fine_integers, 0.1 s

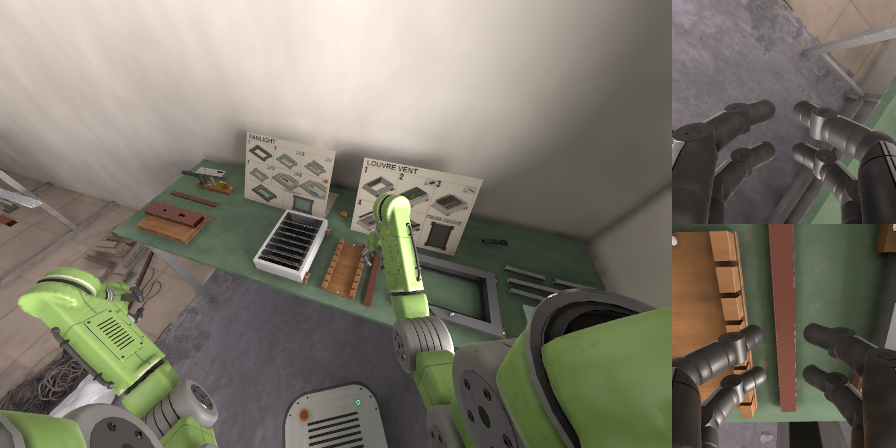R 486 -227 81, 1 0 -100, -48 -88 -1, 29, tips 19 -23 147, 18 23 147, -18 23 147, -18 -23 146. L 439 501 129, 30 25 -92, 94 10 34, 13, tips 18 14 147, 18 -14 147, -18 -14 146, -18 15 146. Base. Camera 109 -13 748, 64 -12 -76, -18 -98 0
48639,-22709,8104,-30373,7795,-79,2936,1855,-2274,14677,1842,2261,14691,-1842,2268,14669,-1842,-2288,14637,43872,50139,12930,19653,22833,6085,1251,1845,1404,14662,1843,-1446,14691,-1842,-1430,14641,-1842,1468,14625,0,0,0

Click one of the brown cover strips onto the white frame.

48555,-23046,5146,-30478,7624,103,2896,1856,-2243,14675,1842,2226,14687,-1842,2231,14666,-1842,-2295,14631,43878,50151,12916,19660,22838,6096,1190,1845,1408,14619,1842,-1408,14651,-1842,-1432,14637,-1842,1479,14621,-6,-3,1
